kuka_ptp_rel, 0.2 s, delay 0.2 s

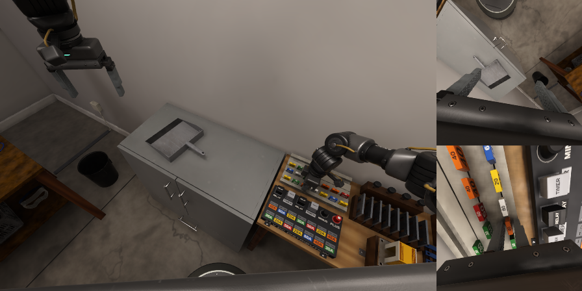R joints 53 46 -82 73 -63 -18 55, 482 -407 39, -1 0 -100, -83 55 1, 20. L joints 132 28 -129 93 -72 36 148, 552 288 507, 0 0 -100, 0 100 0, 110. Torso joints 917. Base. Camera 126 -4 806, 62 -3 -79, -5 -100 0

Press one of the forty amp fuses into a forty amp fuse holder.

R: PTP_REL {A1 0.00, A2 0.02, A3 0.01, A4 -0.05, A5 -0.01, A6 0.08, A7 -0.06}
R: GRIP(0.0)
